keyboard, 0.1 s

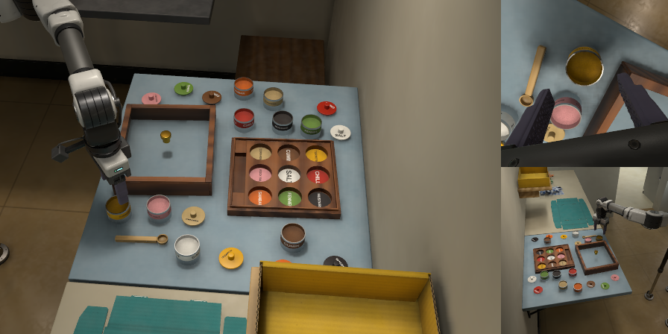R -267 923 750, 0 100 0, -57 0 82, 70. Base. Camera 1026, 2 75 66, 100 -2 0

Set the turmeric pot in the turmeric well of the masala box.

> f10
